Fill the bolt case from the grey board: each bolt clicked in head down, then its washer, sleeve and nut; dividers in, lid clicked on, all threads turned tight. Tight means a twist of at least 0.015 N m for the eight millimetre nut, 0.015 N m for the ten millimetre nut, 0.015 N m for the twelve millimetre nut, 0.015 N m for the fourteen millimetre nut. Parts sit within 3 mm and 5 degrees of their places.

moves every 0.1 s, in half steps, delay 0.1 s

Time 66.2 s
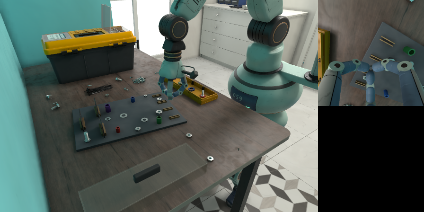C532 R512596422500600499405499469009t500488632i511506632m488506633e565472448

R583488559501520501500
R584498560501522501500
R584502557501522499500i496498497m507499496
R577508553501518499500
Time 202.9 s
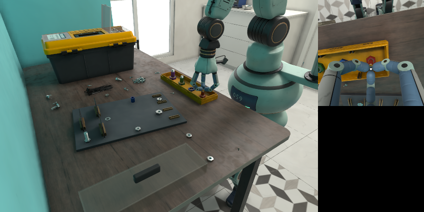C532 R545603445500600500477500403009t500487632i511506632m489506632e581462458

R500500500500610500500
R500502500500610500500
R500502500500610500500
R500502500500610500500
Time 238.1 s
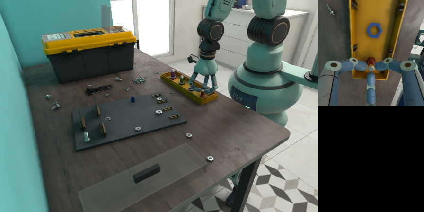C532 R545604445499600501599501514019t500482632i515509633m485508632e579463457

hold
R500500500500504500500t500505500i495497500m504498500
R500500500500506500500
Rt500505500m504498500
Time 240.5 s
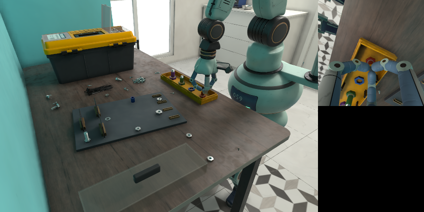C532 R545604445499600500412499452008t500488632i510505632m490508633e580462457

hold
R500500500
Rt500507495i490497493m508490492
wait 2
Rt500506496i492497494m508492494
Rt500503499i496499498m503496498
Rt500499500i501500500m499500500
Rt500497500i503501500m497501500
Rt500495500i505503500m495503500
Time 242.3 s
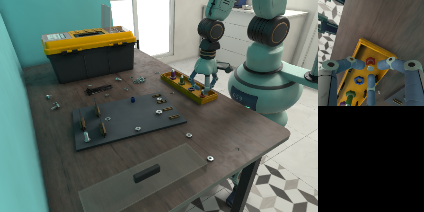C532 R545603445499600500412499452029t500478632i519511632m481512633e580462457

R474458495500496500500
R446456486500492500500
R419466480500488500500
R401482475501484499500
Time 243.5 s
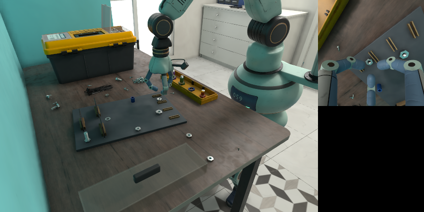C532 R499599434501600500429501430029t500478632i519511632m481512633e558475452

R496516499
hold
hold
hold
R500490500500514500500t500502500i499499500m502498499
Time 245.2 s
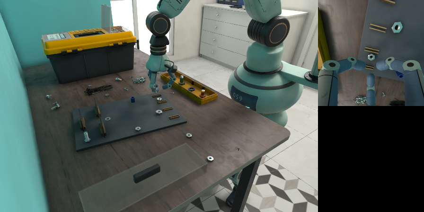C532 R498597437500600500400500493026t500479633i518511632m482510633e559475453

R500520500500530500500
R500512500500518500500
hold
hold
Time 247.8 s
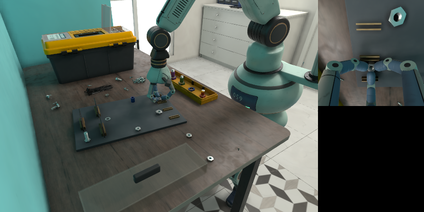C532 R498608437500600501401500515014t500485632i514508632m489507632e553480451

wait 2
R500488500
R500472500499498499500
R499450501499492499500t500503499i496498498m503498498
R503436506500484500500
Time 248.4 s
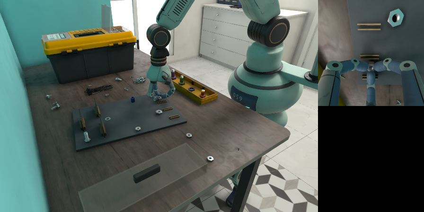C532 R498606437500600500401500515014t500485632i514508632m488507632e554478452

R516444524500474500500
R529456545499466499500
R537472556499462499500t500503498i496497497m504497497
R542484560499462499500i495497497
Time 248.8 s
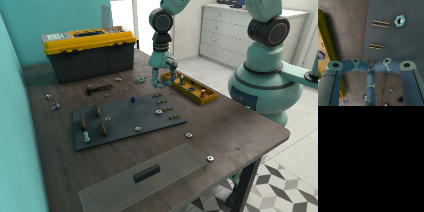C532 R502593444500600499400500493013t500485632i513508632m488507632e565469457

R542494563500462500500
R542498563500462500500
R542500563499462499500
R543500565500462497500
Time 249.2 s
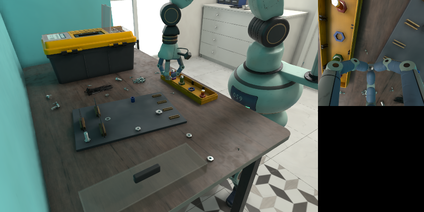C532 R511592458500600498406500465013t500485632i513508632m488507632e571465462

R543504565501462499500
R542506560500462500500
R537512556500468500500
R532516548501478499500
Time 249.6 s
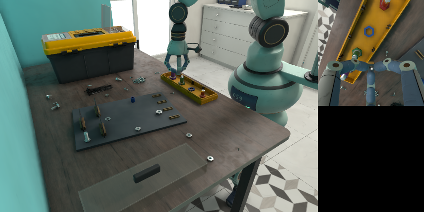C532 R521593471501600498420499440013t500485632i513508632m488507632e575463466

R520520531501488499500
R513520515
R506512506
R501504501
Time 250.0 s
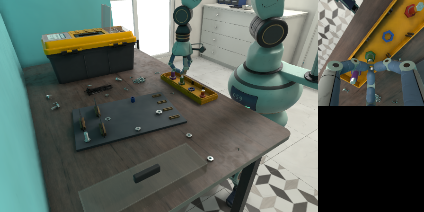C532 R525596477501600498425500434013t500485633i513508632m488507632e574463467

hold
hold
R497504500503500500500
R497506500506500503500
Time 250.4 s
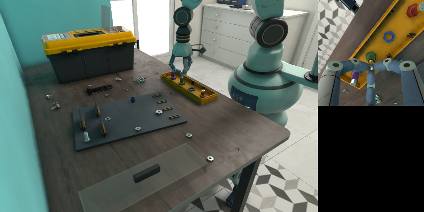C532 R525597477501600499425501434013t500485633i513508632m488507632e573464467

R497506500
R499506499t500505497i495496497m506497497
R497506500
R497506500
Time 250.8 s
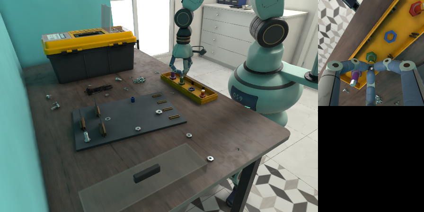C532 R525598477500600501425501434010t500485632i513508632m493504630e573464467

hold
R496506501
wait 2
R496504501500516500500i494495496m501499499
R496504501500532500500t500505497
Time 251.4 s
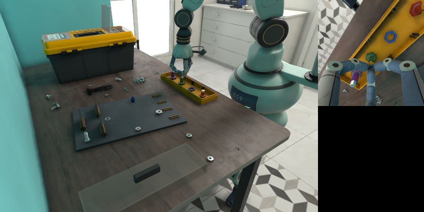C532 R525598477501600501422501438009t500485632i513508632m495503629e572464467

R496504501501538501500i493495496
R497504503501540501500
R497504503499540501500
R497504503499540501500
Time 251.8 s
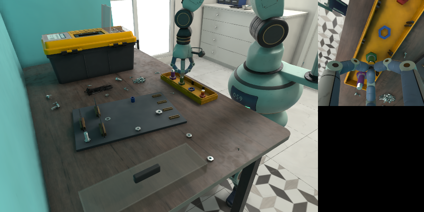C532 R525598477500600501409501459008t500485632i513508632m495503628e572464467

R497504503500540500500
R497504503500540500500
R497504503500538500500
R497504503500538500500
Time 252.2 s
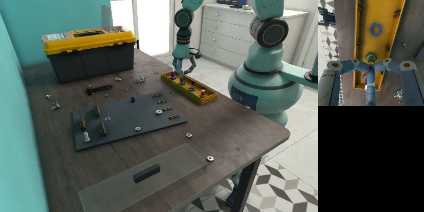C532 R525598477501600500400501490008t500485632i513508632m495503628e572464467

R497504503500540500500
R499504501500540500500
R500504503501538501500
R500504503501538501500
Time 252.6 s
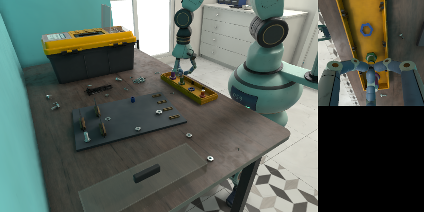C532 R525598477501600500401501516008t500485632i513508632m495503628e572464467

R500504503500540500500
R500504503500540500500
R500504503500540500500
R500504503500538500500
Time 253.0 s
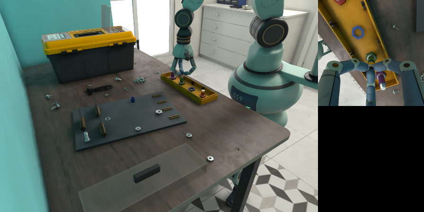C532 R525598477500600501410500544008t500485632i513508632m495503628e572464467

R500504503500538500500
R500504503500540500500
R500504503500540500500
R500504503500540500500
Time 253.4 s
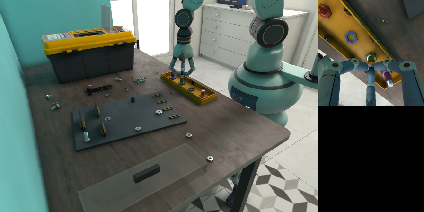C532 R525598477500600500429500570008t500485632i513508632m495503628e572464467

R501504501500538500500
R501504501500538500500
R501504501500540500500
R501504501501540499500
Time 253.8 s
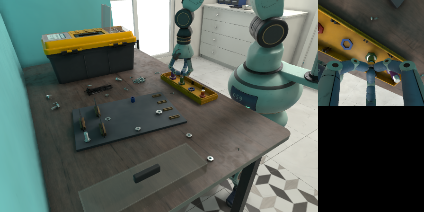C532 R525599477500600500452500588008t500485632i513508632m495503628e573464467

R501504501501540499500
R503504503500538500500
R503504503500538500500
R503504500500540500500
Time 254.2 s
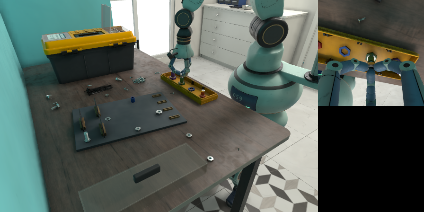C532 R525599477500600500475500597008t500485632i513508632m495503628e572464467

R503504500500540500500
R504504501499540499500
R503504500499538499500
R503504500500540500500
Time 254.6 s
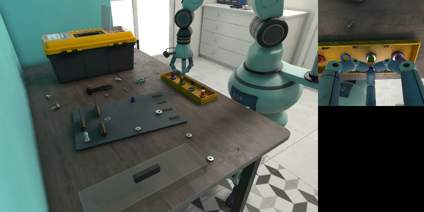C532 R525599477501600499508501600008t500485632i513508632m495503628e572464467

R503504500500540500500
R503504500500536500500
R503504500501522499500
R503504500501508499500
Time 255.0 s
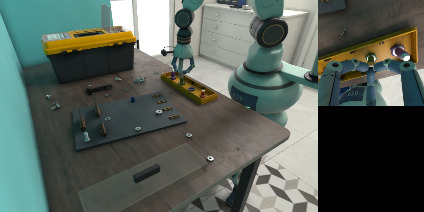C532 R525599477500600500531500595008t500485631i513508632m495503628e572464467

hold
hold
R503504500499498499500t500502499i497497498
R503506500t500501500i499500500
R500506500500496500500t500498500i502501500m498501500
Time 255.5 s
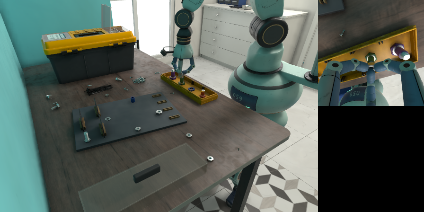C532 R525599477501600499531500595008t500485631i513508631m495503628e572464467

R500506500500494500500t500495500i504502500m496502500
R500506500t500490502i509505501m488507502
R500504500500496500500t500492501i509504501m485509504
R499502499500494500500t500496501i504502501m483510506
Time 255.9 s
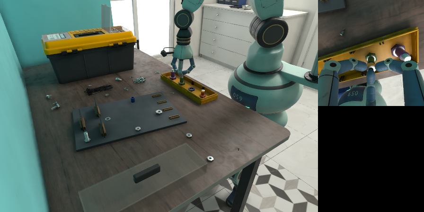C532 R525599477501600499529500596015t500480632i516510631m493504626e572464467

R500502500500488500500m484509507
R500504500499452501500
R499500501499414501500m499501501
R500498500499396501500m504498499
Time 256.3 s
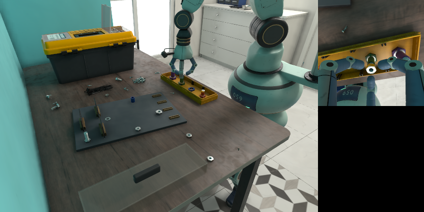C532 R525600477500600499511501599035t500476633i521512632m475514633e571464467

R500500500499392501500
R500500500500392500500
R500500500499390499500
R499500499499392499500
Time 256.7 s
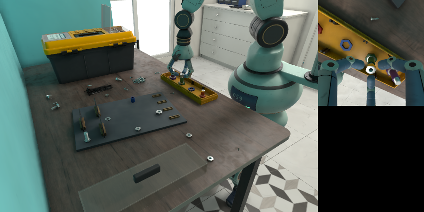C532 R525600477500600499437501578032t500476633i520512632m479512633e571464467

R499500501499392501500
R500500500499390501500
R500500500499392501500
R500500500500390500500
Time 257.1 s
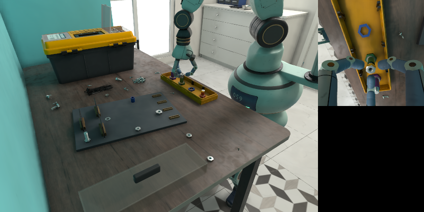C532 R525600477501600499400501507032t500476633i520512632m479512632e571464467

R500500500500390500500
R500500500497392500500
R500500500497392500500
R500500500499392501500
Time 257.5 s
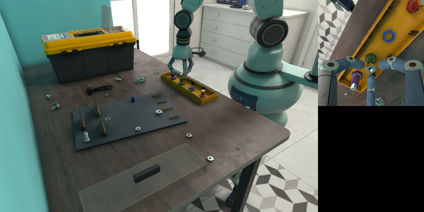C532 R525600477501600499427500432032t500476633i520512632m479512632e571465467

R500500500500392500500
R500500500500392500500
R500500500499392501500
R500500500499392501500
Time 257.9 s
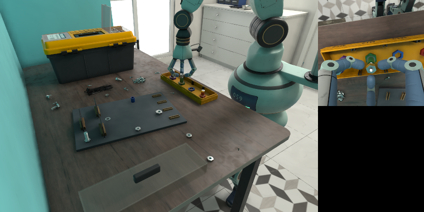C532 R525600477501600499509499400032t500476633i520512632m479512632e571465467

R500500500499390501500
R500500500499390501500
R500500500500400500500
R500500500500436500500
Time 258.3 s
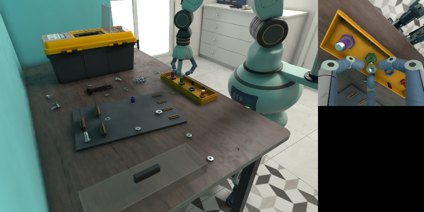C532 R525600477501600499579499439032t500476633i520512632m479512632e571465467

hold
hold
hold
R500500500500502500500t500504500i496497500m504498500
